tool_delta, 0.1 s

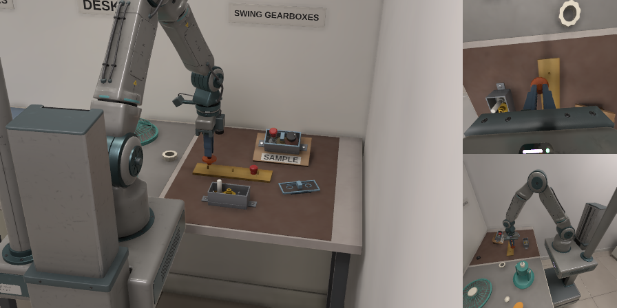R -61 771 1428, 0 100 1, 20 -1 98, 10. Base. Camera 856, 0 48 88, 100 0 0

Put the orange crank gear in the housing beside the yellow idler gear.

R464462486500500500490 B500500500
